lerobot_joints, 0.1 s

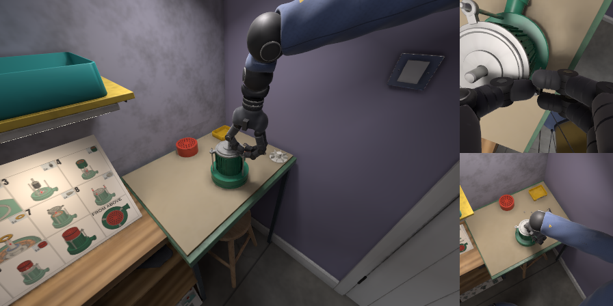R joints 136 35 -123 125 -62 24 -61, 636 -142 161, 8 7 -99, -54 -84 -10, 0, tips 0 -13 159, 15 4 157, -15 12 161. Torso joints 525. Base. Head -8 36. Camera 141 -18 535, 80 -12 -59, -15 -99 0
{"j1.pos": 136.3, "j2.pos": 35.5, "j3.pos": -122.7, "j4.pos": 124.5, "j5.pos": -62.2, "j6.pos": 23.8, "j7.pos": -61.0, "grip.pos": 0, "thumb_x.pos": 0.0, "thumb_y.pos": -12.7, "thumb_z.pos": 159.1, "index_x.pos": 15.2, "index_y.pos": 4.4, "index_z.pos": 157.3, "middle_x.pos": -15.2, "middle_y.pos": 12.1, "middle_z.pos": 161.2, "t1.pos": 524.6, "forward.pos": 0.0, "left.pos": 0.0, "turn_left.pos": 0.0, "pan.pos": -8.4, "tilt.pos": 36.2}

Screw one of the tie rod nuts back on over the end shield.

{"j1.pos": 135.5, "j2.pos": 36.4, "j3.pos": -121.7, "j4.pos": 125.0, "j5.pos": -63.0, "j6.pos": 22.9, "j7.pos": -37.0, "grip.pos": 0, "thumb_x.pos": 0.0, "thumb_y.pos": -5.9, "thumb_z.pos": 154.3, "index_x.pos": 15.2, "index_y.pos": 4.3, "index_z.pos": 157.3, "middle_x.pos": -15.2, "middle_y.pos": 3.3, "middle_z.pos": 157.1, "t1.pos": 525.0, "forward.pos": 0.0, "left.pos": -0.1, "turn_left.pos": 0.0, "pan.pos": -8.3, "tilt.pos": 36.2}
